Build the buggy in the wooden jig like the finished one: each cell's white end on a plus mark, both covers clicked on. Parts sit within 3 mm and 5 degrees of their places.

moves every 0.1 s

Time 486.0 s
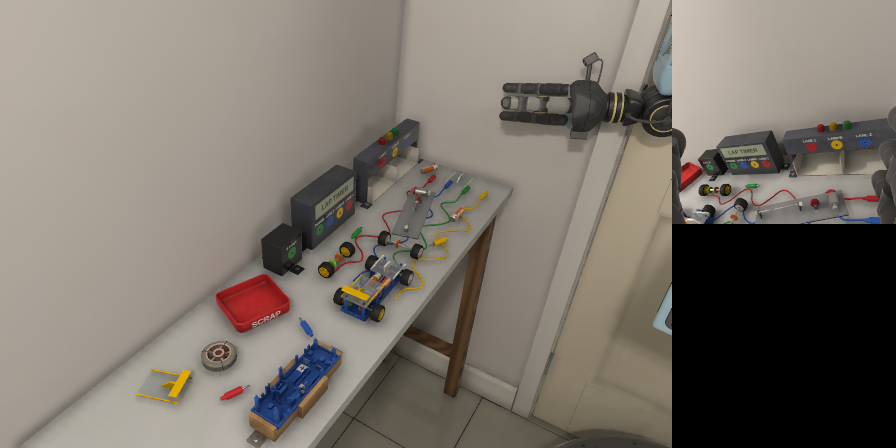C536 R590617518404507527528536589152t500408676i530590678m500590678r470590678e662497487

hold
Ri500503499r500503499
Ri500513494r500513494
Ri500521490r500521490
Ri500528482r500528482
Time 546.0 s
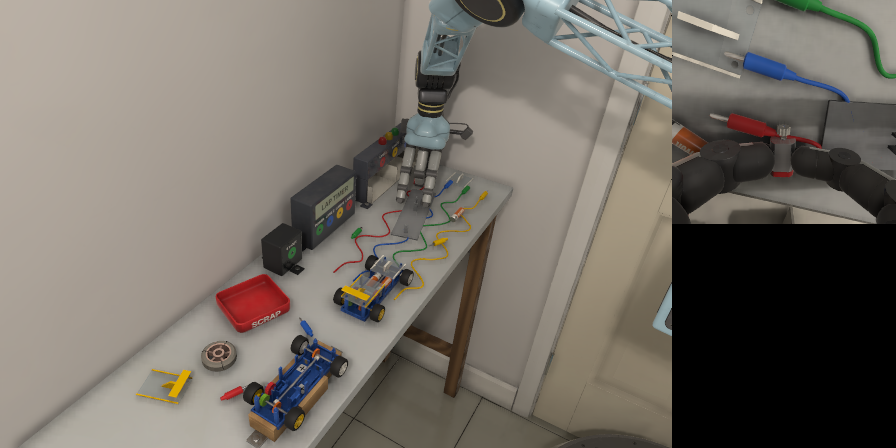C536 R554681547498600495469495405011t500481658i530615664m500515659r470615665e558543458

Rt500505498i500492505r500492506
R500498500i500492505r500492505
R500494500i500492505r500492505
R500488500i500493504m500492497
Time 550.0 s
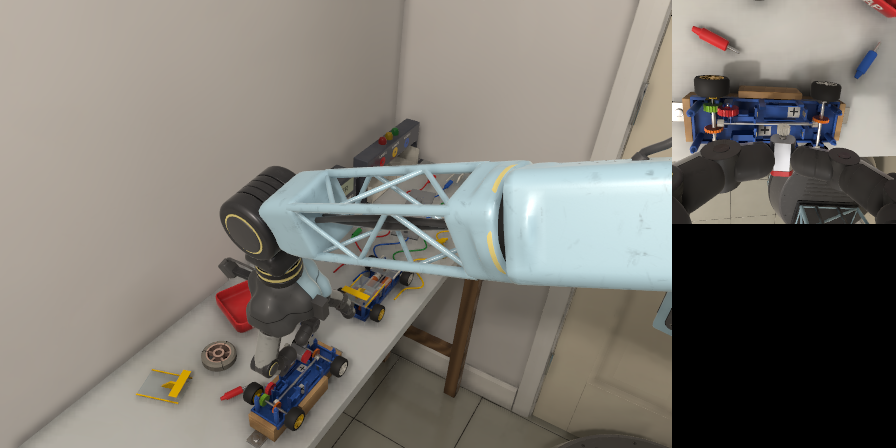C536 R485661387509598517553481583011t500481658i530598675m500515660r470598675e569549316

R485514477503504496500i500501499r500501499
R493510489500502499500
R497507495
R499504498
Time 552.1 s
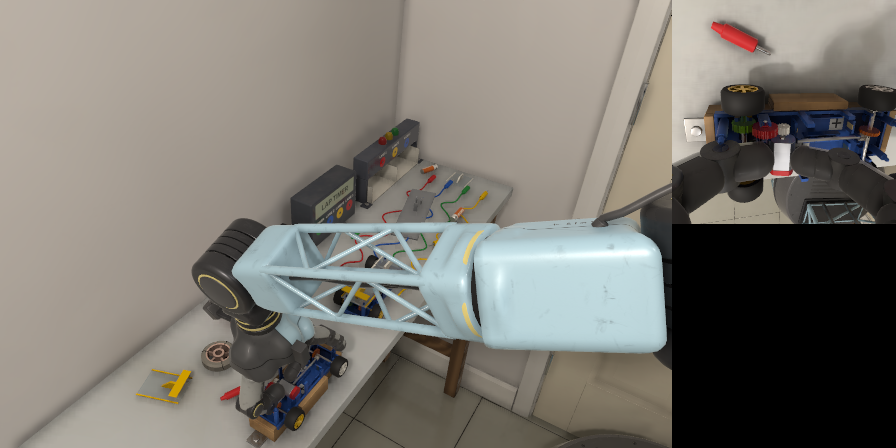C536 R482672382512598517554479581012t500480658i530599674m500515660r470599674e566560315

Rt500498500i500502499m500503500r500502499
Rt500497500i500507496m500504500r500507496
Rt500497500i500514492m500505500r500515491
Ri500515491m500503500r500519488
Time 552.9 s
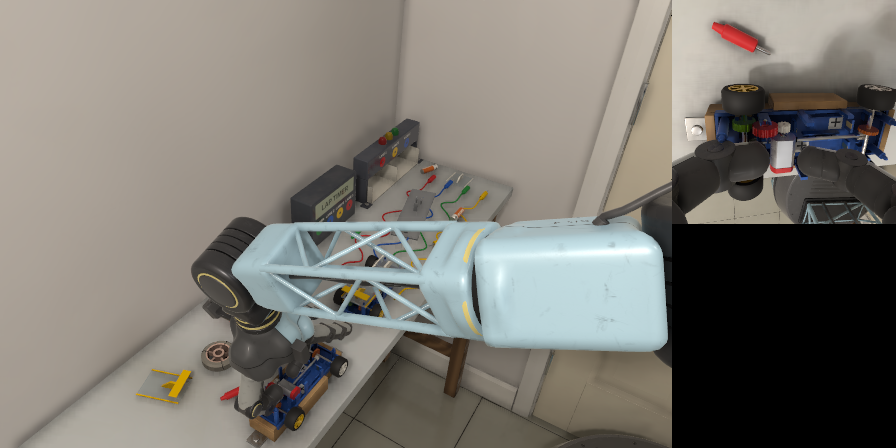C536 R482670382512598517554479581020t500477658i530622659m500520660r470621661e566560315

R504479505499500501500r500505496
R509470513498500504500e509473499
R516469523495500509500e512462501
R523476531492499514500r500501499e513450508
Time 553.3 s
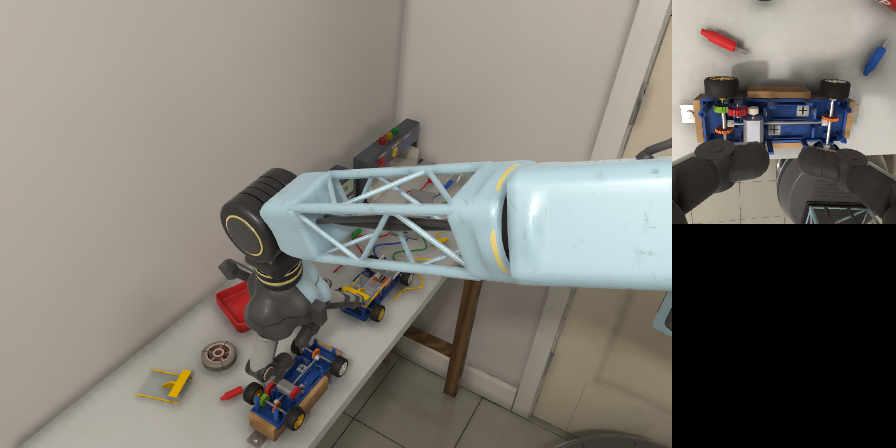C536 R485660387505599514555486582020t500477658i530625657m500520660r470624657e569549316

R528483538491499518500e512444516
R533487545493499517500e507446525
R536490550495499514500e501454532
R536494552499496508500e495469531
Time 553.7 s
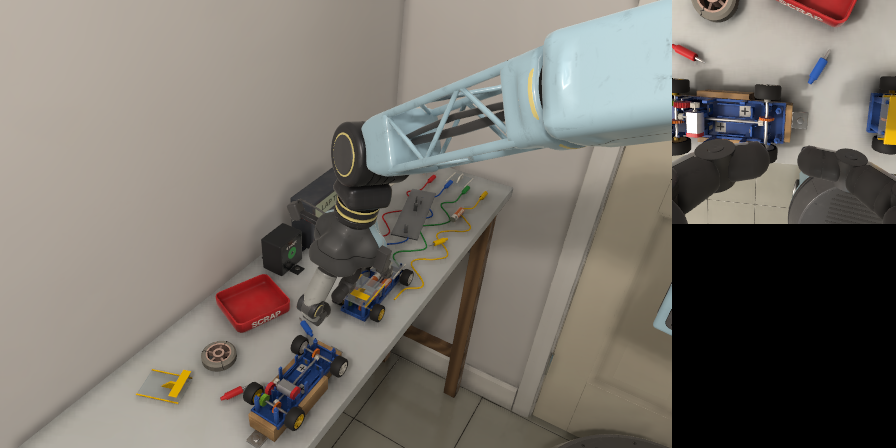C536 R500654409479598502554510584020t500477658i530625657m500520660r470625657e572526326

R536497551503491502500e491484527
R535499551506485498500e488491525
R535501552507481497500e486495527
R535502551507478497500e485497528
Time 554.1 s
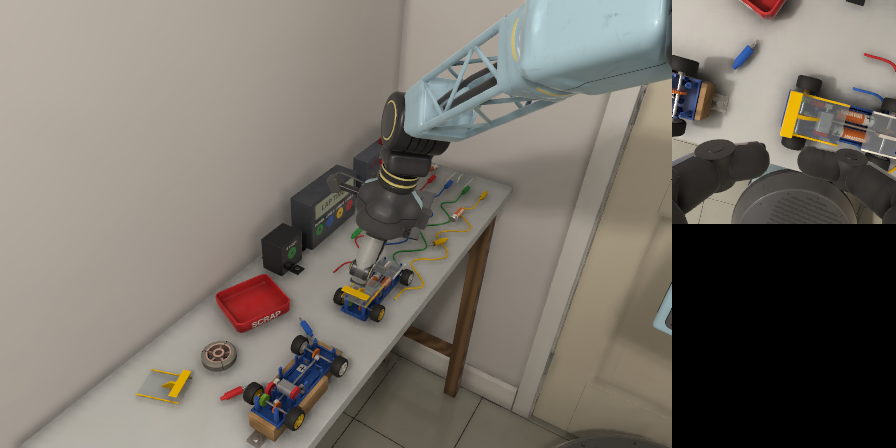C536 R515654431479598505532502595020t500477658i530625657m500520660r470625657e567520339

R534503549507476497500e484499530
R533504548507475497500e483501531
R533505549508476497500e483503532
R533506549508476497500e482506533
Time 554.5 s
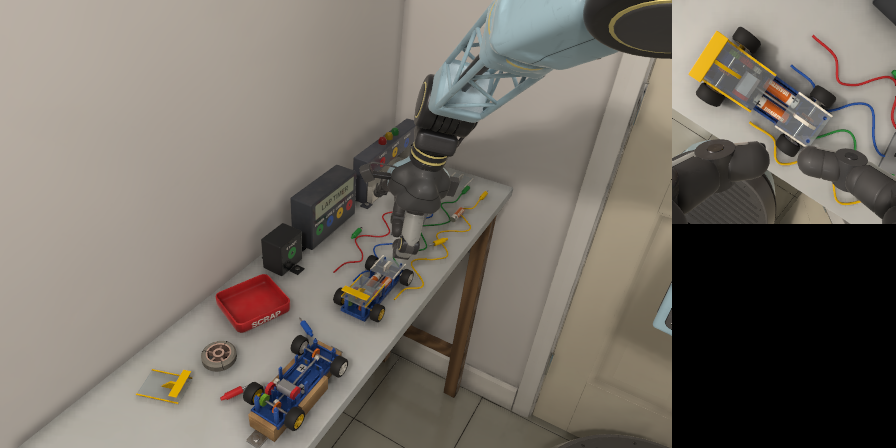C536 R530656453480598508496491599020t500477658i530625657m500520660r470625657e560520353

R533507549507476496500e481510535
R533508549507476495500e482510538
R535510550507475495500e481513541
R535511551507474495500e481517543
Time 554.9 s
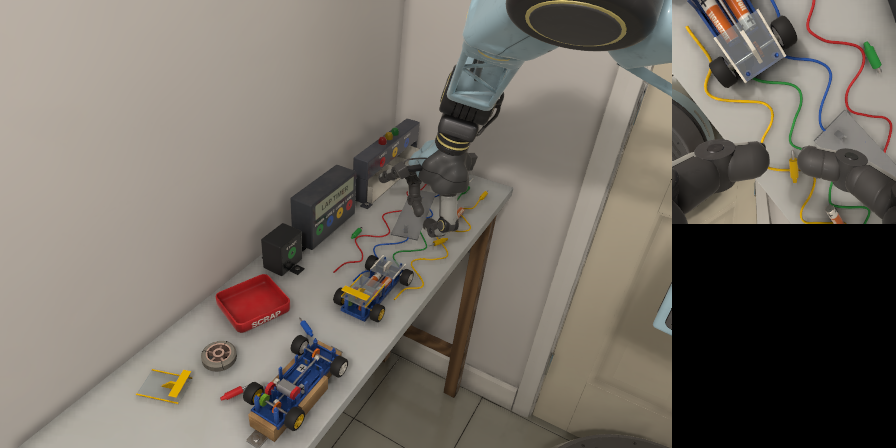C536 R543659472483598511463483592020t500477658i530625657m500520660r470625657e552524370

R534512551507475495500e482520544
R534513550506475496500e483521547
R534514550505476496500e485523552
R533517549503480497500e488524555
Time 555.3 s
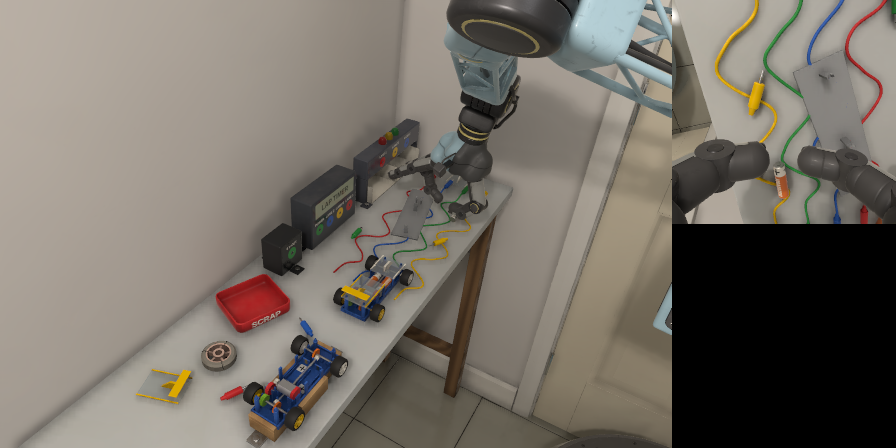C536 R558665494484598513431479569020t500477658i530625657m500520660r470625657e544533391

R531519545501484499500e492523558
R526518536501490500500e495521548
R518516525501496500500e497517532
R510512513500498500500e498512519
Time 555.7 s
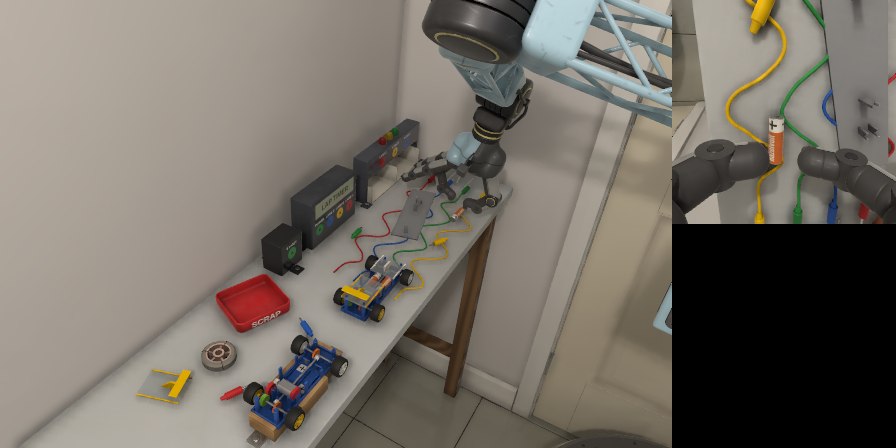C536 R569673510483598512420480557020t500477658i530625657m500520660r470625657e542542412

R504508506
R502505503
hold
hold
R500501500
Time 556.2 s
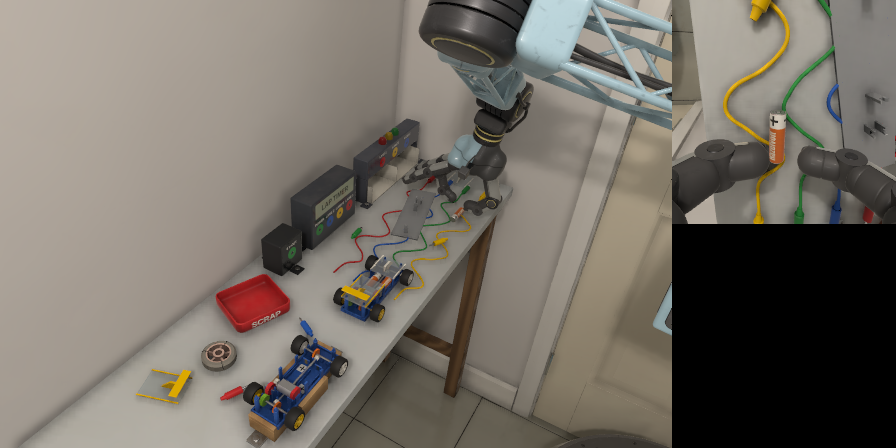C536 R570675512483598512420480556020t500477658i530625657m500520660r470625657e541544415

R499507500
R499513501
R499514501
R500511501
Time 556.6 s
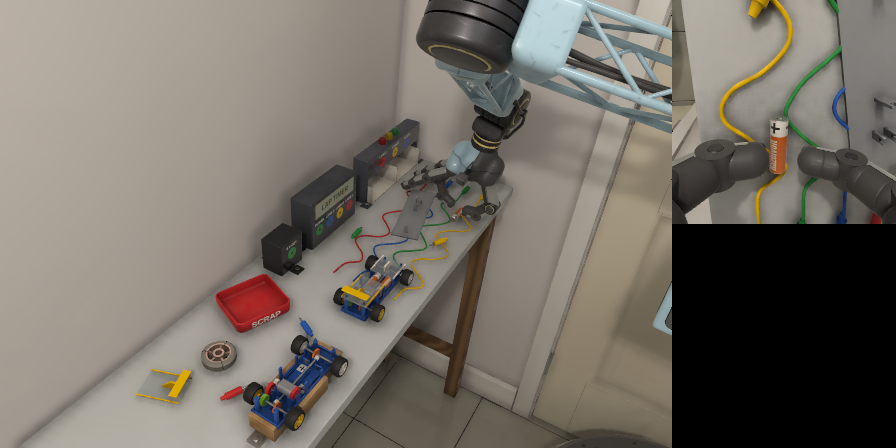C536 R569680512483598512420480556020t500477658i530625657m500520660r470625657e541547417

R500508500
R500505500
hold
hold
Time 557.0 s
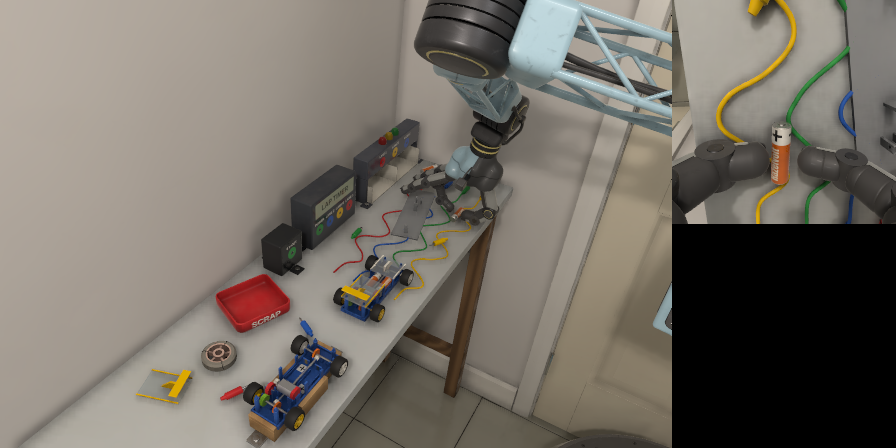C536 R569682512483598512420480556020t500477658i530625657m500520660r470625657e540549418

hold
Rt500504500m500496500
Rt500505500m500495500
Rt500505500m500495500
Rt500504500m500495500
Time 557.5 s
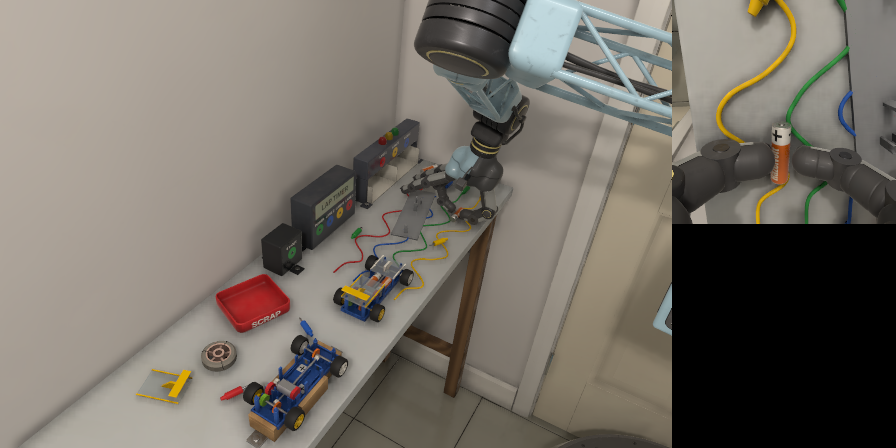C536 R569682512483598512420480556012t500481658i530625657m500516660r470625657e540549418

Rt500504500m500495500
Rm500495500
Rt500504500m500495500
Rt500500498m500498498
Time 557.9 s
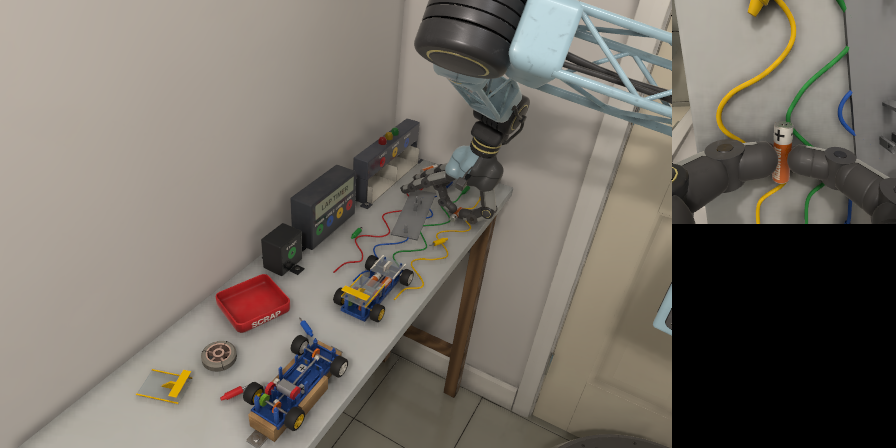C536 R569682512483598512420480556006t500483659i530625657m500513661r470625657e540549418

Rt500502497i500496504m500495496r500497503
Rt500504496i500493506m500492494r500493506
Ri500493506m500492496r500493506
Ri500492506r500492506
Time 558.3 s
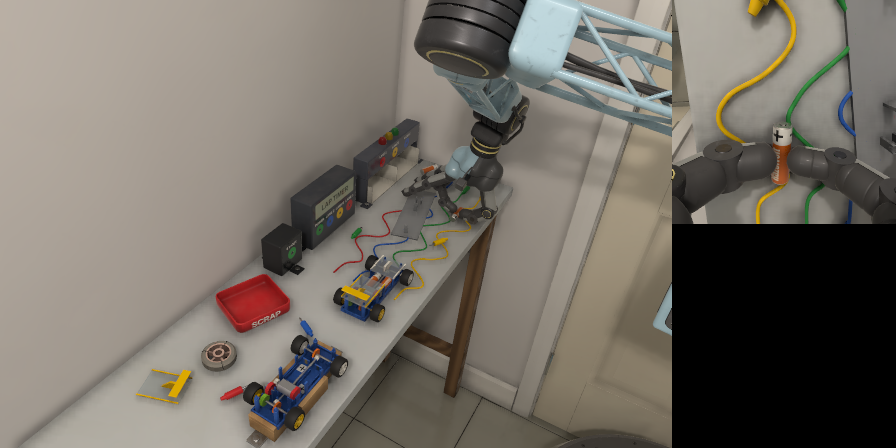C536 R569682512483598512420480556007t500482658i530618662m500512660r470619662e540549418

Ri500492506r500492506
R500499500i500492506r500492506
R500496500i500492505r500492505e499500496
R500491499i500492505r500492505
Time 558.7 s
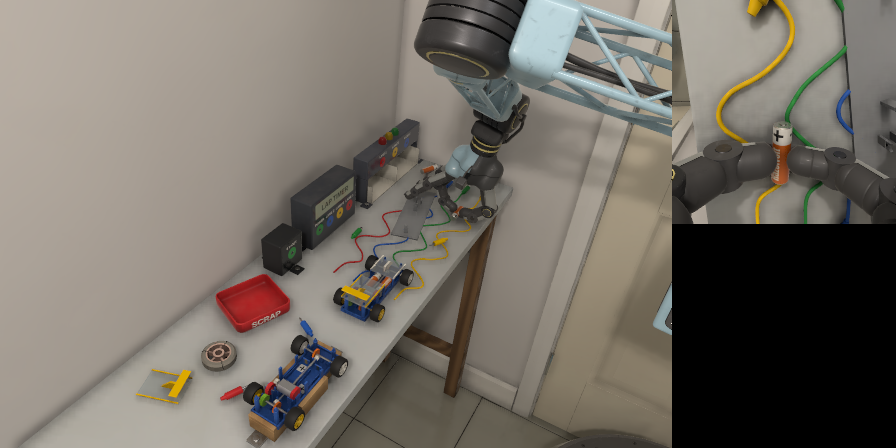C536 R569681512483598512420480556007t500482658i530609669m500512660r470609669e540549417

R497484494501500500500i500492505r500493504
R492477486502500501500i500492505r500492505
R484475474503500501500e503478460
R476478463506500502500e503480443
